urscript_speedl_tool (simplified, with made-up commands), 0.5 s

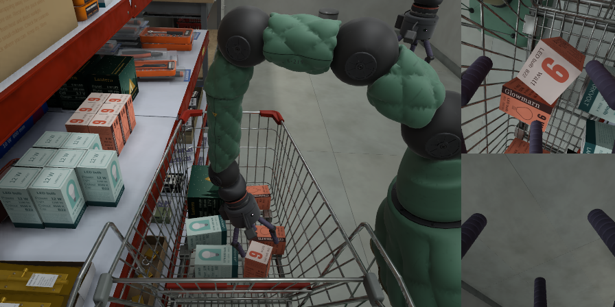R 513 383 937, 0 100 0, -100 0 6, 102. L 91 754 595, 40 91 -15, -73 21 -64, 96. Camera 1474, 1 60 80, 100 -2 0

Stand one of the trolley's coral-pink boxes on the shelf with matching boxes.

right: speedl(in_tool([0.000, 0.000, 0.000, 0.00, 0.00, 0.00]), a=5)
right: rq_move(0)
left: speedl(in_tool([0.000, -0.001, 0.110, 0.01, 0.00, -0.02]), a=5)
left: rq_move(15)
